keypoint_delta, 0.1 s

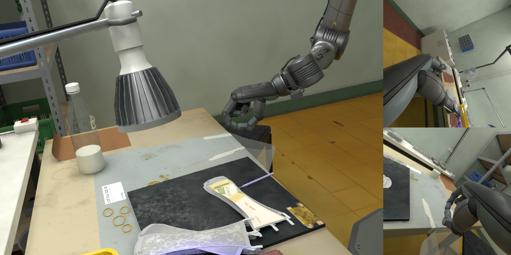R 76 439 992, -41 91 6, -89 -41 17, 0, tips 20 48 128, 24 62 130, 8 54 75, -12 51 66, -26 50 60. L 754 303 280, -99 -17 0, 4 -23 97, 114, tips 18 13 147, 25 -124 148, 5 -124 149, -15 -125 145, -33 -123 122. Camera 1276, -5 39 92, 99 12 0

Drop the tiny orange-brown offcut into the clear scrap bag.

R539515545479491492480488485t502508496i501492496m500500500r499500501l500500500 L500500500
